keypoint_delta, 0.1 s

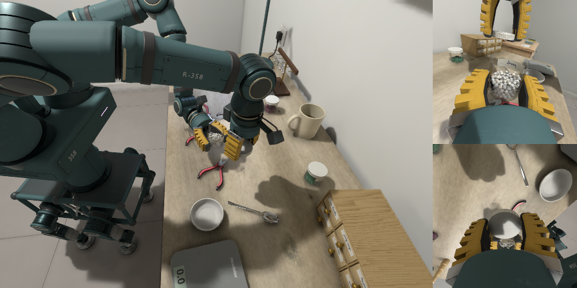R 68 406 358, -1 100 1, -68 0 -73, 50. L 2 470 434, 54 3 -84, -84 0 -54, 47. Camera 565, 0 74 67, 100 -1 0

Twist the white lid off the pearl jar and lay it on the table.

R513530486505500486496500509 L500500500508500505492500495
